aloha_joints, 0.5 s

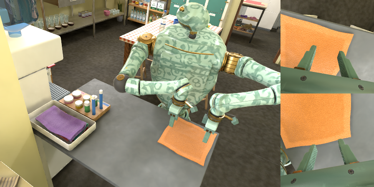R joints 83 9 -80 111 119 -128 67, 382 21 109, 0 0 -100, 97 -22 0, 50. L joints 118 46 -117 126 -116 84 -49, 421 192 108, 1 0 -100, 98 -21 1, 50. Torso joints 230. Base. Camera 1191 13 816, -79 -18 -58, -30 95 11
[2.052, 0.808, -2.051, 2.192, -2.027, 1.460, -0.857, 0.46, 1.442, 0.163, -1.404, 1.942, 2.074, -2.236, 1.169, 0.45, 0.230, 0.000, 0.000, 0.000]

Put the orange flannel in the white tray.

[2.018, 0.867, -2.095, 2.320, -2.129, 1.444, -0.758, 0.46, 1.411, 0.122, -1.475, 2.004, 2.014, -2.196, 1.257, 0.45, 0.230, 0.000, 0.000, 0.000]
